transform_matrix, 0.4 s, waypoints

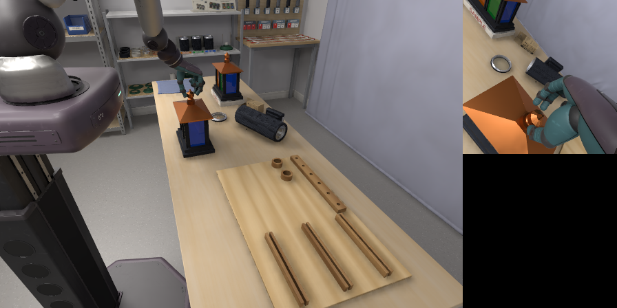R 288 451 225, 0 1 -100, 83 55 1, 33, tips 15 23 125, 24 71 126, 6 71 125, -10 40 66, -21 39 60. Base. Camera 367 -487 578, 7 82 -56, 100 -8 1
matrix: -0.553 0.833 0.003 0.288 0.833 0.553 0.005 0.451 0.002 0.006 -1.000 0.225; gripper: 0.033; thumb: 0.015 0.023 0.125; index: 0.024 0.071 0.126; middle: 0.006 0.071 0.125; ring: -0.010 0.040 0.066; little: -0.021 0.039 0.060
base: 0.000 0.000 0.000

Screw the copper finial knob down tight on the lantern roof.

matrix: -1.000 0.007 -0.007 0.286 0.007 1.000 -0.002 0.449 0.007 -0.002 -1.000 0.224; middle: 0.006 0.071 0.126
